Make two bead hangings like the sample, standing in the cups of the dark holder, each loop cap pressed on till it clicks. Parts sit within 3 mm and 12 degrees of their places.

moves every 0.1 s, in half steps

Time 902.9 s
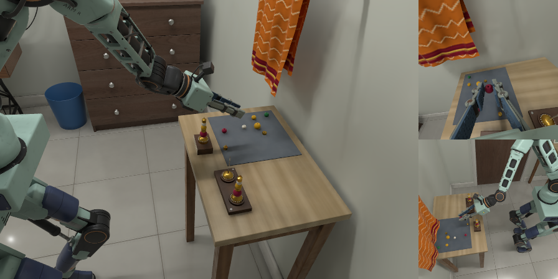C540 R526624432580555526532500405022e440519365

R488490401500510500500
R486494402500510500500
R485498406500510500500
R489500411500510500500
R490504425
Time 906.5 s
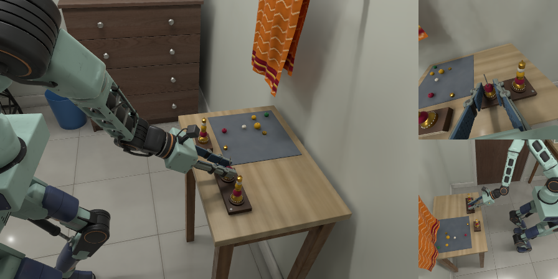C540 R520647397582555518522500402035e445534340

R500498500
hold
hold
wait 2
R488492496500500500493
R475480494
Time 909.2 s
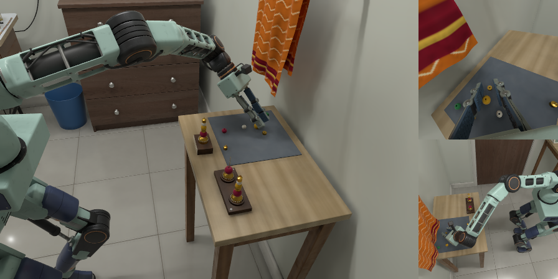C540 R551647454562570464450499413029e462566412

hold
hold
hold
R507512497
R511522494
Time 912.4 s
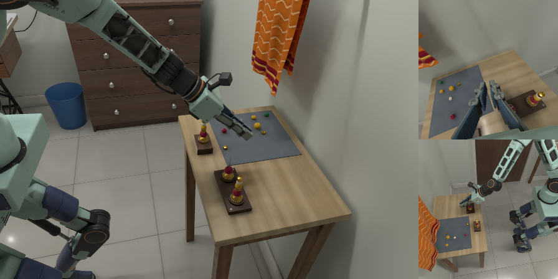C540 R530624408572569509513500401011e435517355

R462480435500480502500e428468455
R469490444500490502500e448480469
R480498464e471492477
R488502478
R496504489
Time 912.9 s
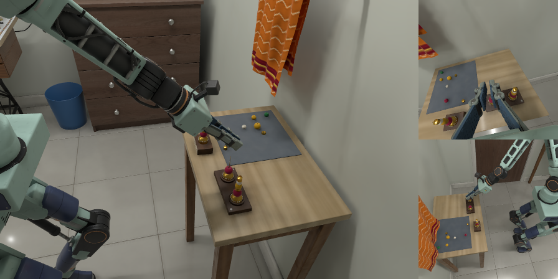C540 R522622396570569517523500403011e422512346

hold
hold
hold
R505504509500500500518
R511510520
R517514533500504500500
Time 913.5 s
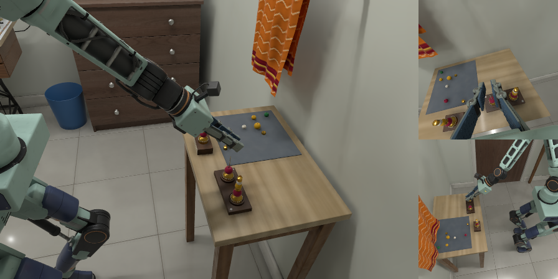C540 R523623397570569517523500403023e425514346

R523516544500508500500
R528520560500518500500
R531526566500528500500
R530528572500532500500
R530526572500534500500
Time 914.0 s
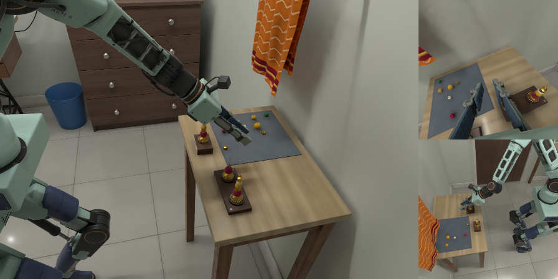C540 R531629413572570503504500400029e441521359

R530526572500534500500
R532526572500534500500
R533526570500534498500
R531526570500532498500
R530526572500532500500
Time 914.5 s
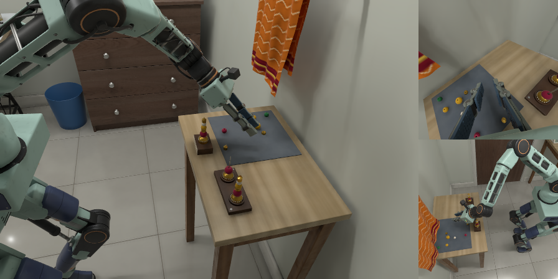C540 R540637433568570480472500404029e458538383

R532526572500532500500
R531526568500532498500
R531526566500528498500
R528524553500518498500
R526522539
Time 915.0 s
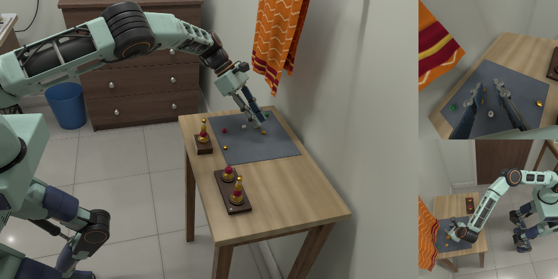C540 R547644449559571463448499415029e462561409

R522518526501500496500
R516514513
R509506506
hold
R502498500
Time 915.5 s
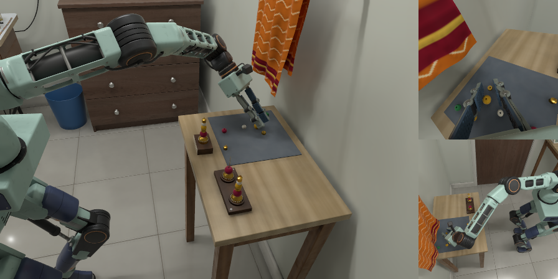C540 R551648454560571462446500416029e462568414

hold
R502502500
R505512497
R509522495
R511528494
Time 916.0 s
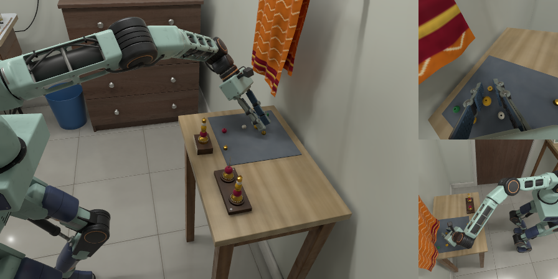C540 R553651454560571462447500415029e462569414

R509528493
R507522495
R505510497
hold
R500502500
hold
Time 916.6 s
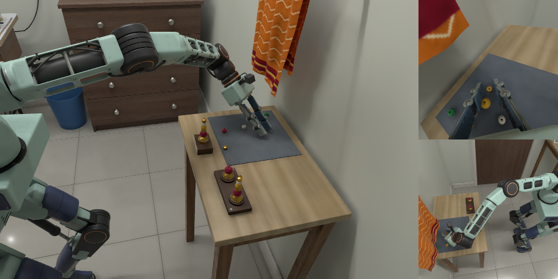C540 R554655452560571462447500415029e463573414

hold
R500502500
hold
R500502500
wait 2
R500500500500500500482
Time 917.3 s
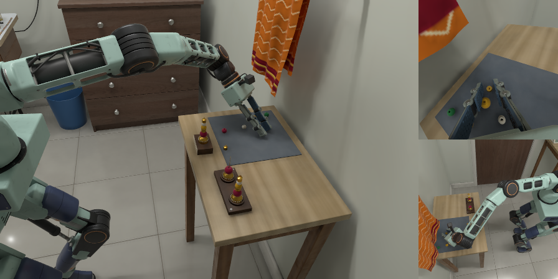C540 R554655453560571462447500415029e463573414

hold
hold
hold
hold
R500500500500500500495
R500494500
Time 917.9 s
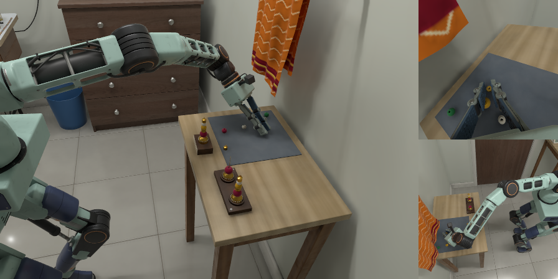C540 R554655452560571462447500415015e463573414

R500486500
R497474493
R491464480500498500500
R484456465500490500500
R474454449500480502500e503410409
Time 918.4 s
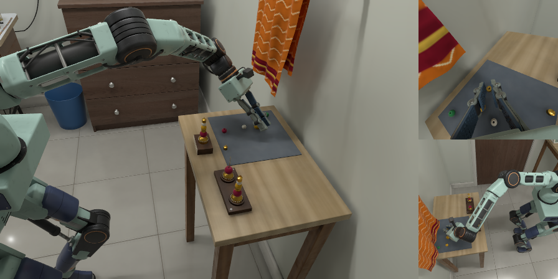C540 R551646447563570466452500412015e463563407

R466456435499472504500
R462458427499468504500
R458460424500466502500
R458462426500466502500
R458462424499466504500
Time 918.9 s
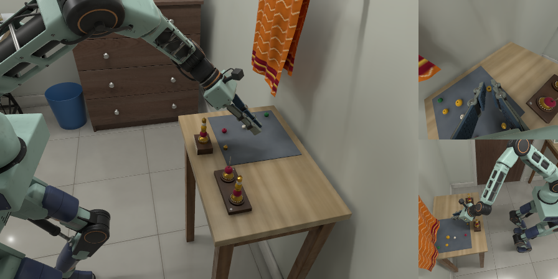C540 R540634428570570487482500402015e456536378

R458462424499466504500
R458462424500464502500e426432408
R458462424500464502500e419438415
R458466426500466502500
R461470431500468502500
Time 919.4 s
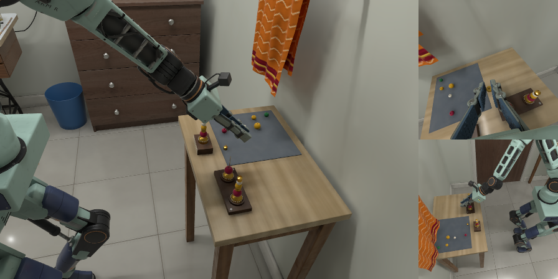C540 R529625409571570508511500401015e435517356

R464476435500474502500
R470486448
R478496462
R486502475
R492504485
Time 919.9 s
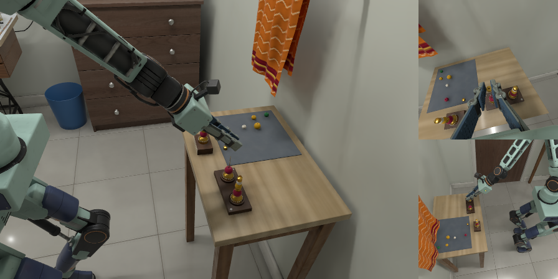C540 R522622397569571516523500403015e422512348

hold
hold
hold
R499514504
R496530510
R496534510
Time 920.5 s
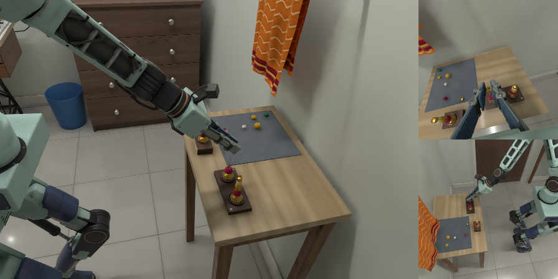C540 R521625397569571516522500403015e425514345

R497530506
R498520502
R500514500
R500510500
R500510500
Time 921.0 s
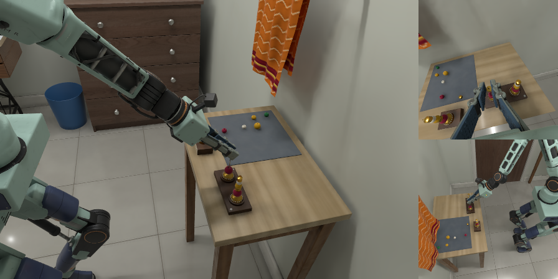C540 R521630397569571516522500403015e430519341

R500512500
R500518500
R500526500
R500532500
R500532500
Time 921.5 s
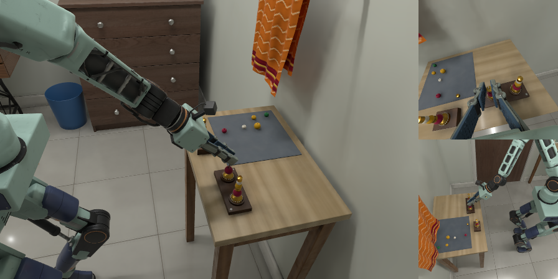C540 R521635397569571516522500403015e434524338

R498530500
R498522500
R500512502
R500506500
hold
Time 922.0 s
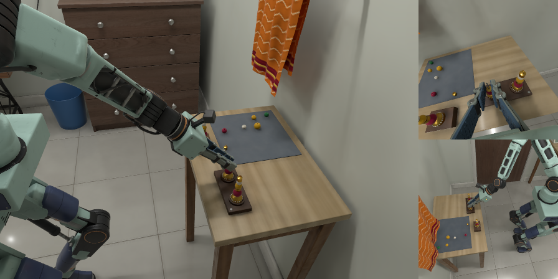C540 R521641397569571516522500403015e438529336

hold
R500502500500498500513
hold
hold
hold
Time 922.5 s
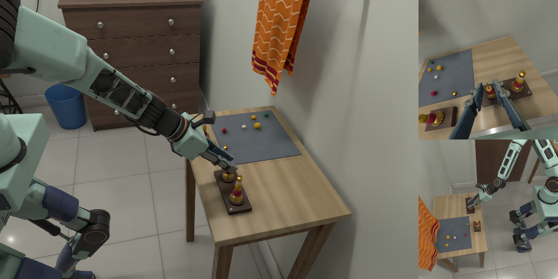C540 R521642397569571516523500403028e438530335

hold
hold
R488492496500502500503
R477482494
R460468495500500500500
R455460501
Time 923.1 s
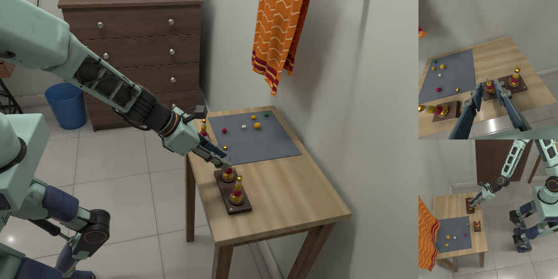C540 R514636397569571516523500403031e433525336

R472456534501498496500
R496458570503498492500
R521466591503498492500
R535476593501498492500
R541488596501496492500
